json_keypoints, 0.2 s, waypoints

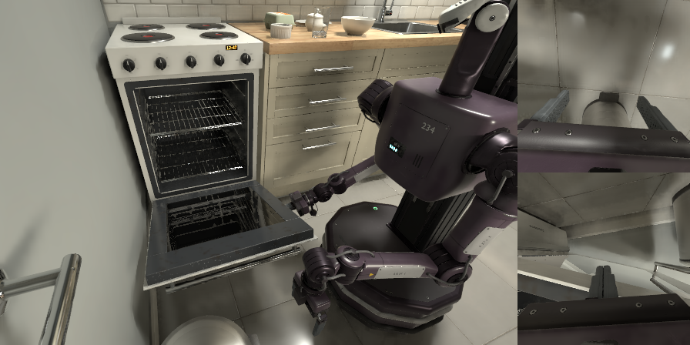R 373 -283 290, 94 -7 -33, 10 99 6, 0. L 481 145 324, 5 4 -100, -3 100 4, 110. Camera 758 446 1091, -29 -75 -59, -94 35 3
{"right": {"points": [260.3, -274.4, 330.2, 372.2, -293.0, 289.7, 374.1, -273.1, 290.8]}, "left": {"points": [475.3, 140.6, 443.5, 478.9, 210.4, 326.2, 482.9, 80.5, 321.2]}}

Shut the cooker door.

{"right": {"points": [264.9, -259.7, 340.1, 379.1, -280.1, 307.0, 381.1, -255.1, 307.9]}, "left": {"points": [474.9, 140.2, 443.8, 478.5, 209.9, 326.5, 482.6, 80.0, 321.6]}}
